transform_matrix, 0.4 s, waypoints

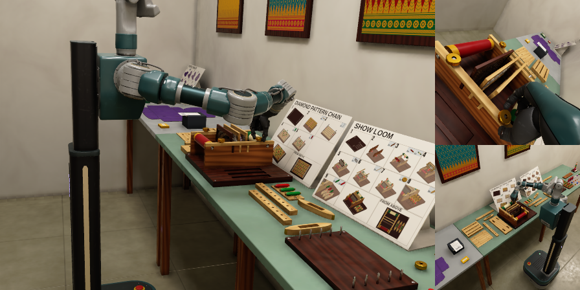R 574 -34 941, 0 -1 -100, -26 97 -1, 19, tips 11 24 125, 19 70 125, 7 45 70, -10 41 63, -22 40 56. Base. Camera -181 -1612 1348, 33 91 -25, 94 -33 5
matrix: -0.965 -0.261 -0.001 0.574 -0.261 0.965 -0.006 -0.034 0.003 -0.006 -1.000 0.941; gripper: 0.019; thumb: 0.011 0.024 0.125; index: 0.019 0.070 0.125; middle: 0.007 0.045 0.070; ring: -0.010 0.041 0.063; little: -0.022 0.040 0.056
base: 0.000 0.000 0.000

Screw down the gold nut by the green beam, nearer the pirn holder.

matrix: -0.965 -0.262 -0.001 0.575 -0.262 0.965 -0.007 -0.034 0.003 -0.006 -1.000 0.940; gripper: 0.001; thumb: 0.001 0.037 0.124; index: 0.029 0.057 0.124; little: -0.021 0.040 0.056
